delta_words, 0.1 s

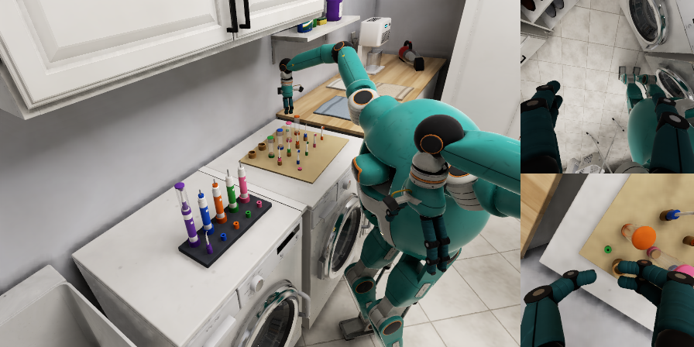R 91 653 1537, -2 100 1, 12 2 -99, 26, tips 0 -22 130, 12 21 131, -12 21 131. L 276 495 467, 0 100 -1, -25 1 97, 126, tips 0 75 145, 12 -74 147, -12 -74 147. Base. Camera 772, -4 55 83, 100 7 0

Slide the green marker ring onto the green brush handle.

R right 1 down 33 tipaway 0 open 1t500500500i500501501m500499500 L right 0 B500500500
